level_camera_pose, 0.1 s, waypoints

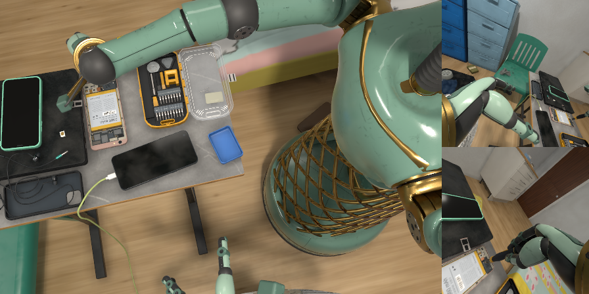R -241 737 392, -1 100 9, -55 -8 83, 4, tips 13 31 104, 20 49 105, 6 47 105. L -34 641 27, -38 45 81, 78 -32 54, 81, tips 13 10 103, 18 -89 104, 3 -89 105. Camera 853, 0 95 30, 100 0 0
R440684348499600509445492583004t500500500i500500500m500500500 L491660257462545581578468554081t500500500i500500500m500500500

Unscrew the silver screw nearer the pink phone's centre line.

R440685348498600509445492583000t501517494i498491497m499492496
